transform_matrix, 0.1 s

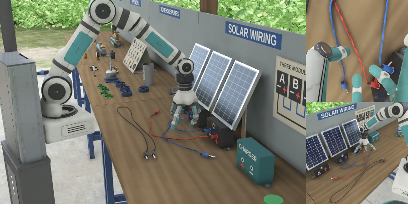R 560 -187 96, 2 -2 -100, 69 -72 3, 48, tips 0 -32 147, 113 -37 129, 19 26 147, -19 26 147, -113 -37 129. Base. Camera -403 -1512 719, 49 82 -31, 85 -52 -3
matrix: 0.722 0.691 0.024 0.560 0.692 -0.722 -0.017 -0.187 0.006 0.029 -1.000 0.096; gripper: 0.048; thumb: 0.000 -0.032 0.147; index: 0.113 -0.037 0.129; middle: 0.019 0.026 0.147; ring: -0.019 0.026 0.147; little: -0.113 -0.037 0.129
base: 0.000 0.000 0.000

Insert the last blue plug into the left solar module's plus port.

matrix: 0.791 0.612 -0.002 0.546 0.612 -0.791 0.008 -0.238 0.003 -0.007 -1.000 0.096; middle: 0.018 0.026 0.146; ring: -0.018 0.026 0.146
